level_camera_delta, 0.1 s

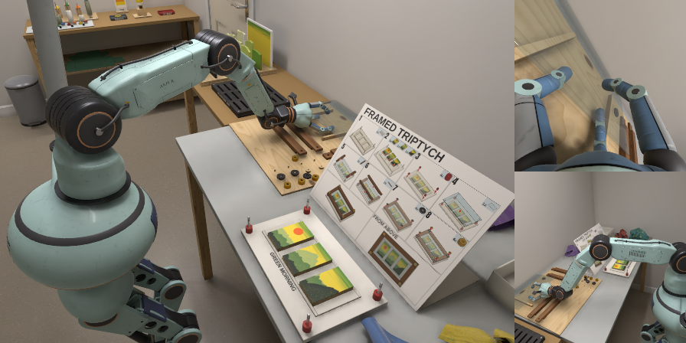R 253 625 1214, 89 22 41, 46 -49 -74, 64, tips 0 -54 146, 11 5 147, -47 27 147. Base. Camera 1478, 0 59 81, 100 1 0

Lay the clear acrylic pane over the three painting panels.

R508501503500500500501t500498501i500500500m501500500 B500500500
